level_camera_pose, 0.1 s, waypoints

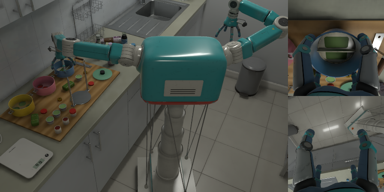R 548 867 1592, 1 100 0, -100 1 -3, 126, tips 0 -73 123, 72 0 123, 0 72 123, -72 0 123. L -515 1100 1557, -1 100 -1, -36 0 93, 126, tips 0 72 123, 70 0 122, 0 -74 122, -74 0 122. Base. Camera 1167, 1 66 75, 100 -2 0
R637717648501600500400501497126t500500500i500500500m500500500r500500500 L371775639499600499464500593126t500500500i500500500m500500500r500500500 B500500500

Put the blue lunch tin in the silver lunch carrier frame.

R637717648500600500400500497126 L371775639499600499465500594126t500498501i501500501m500504501r499500500 B501500500
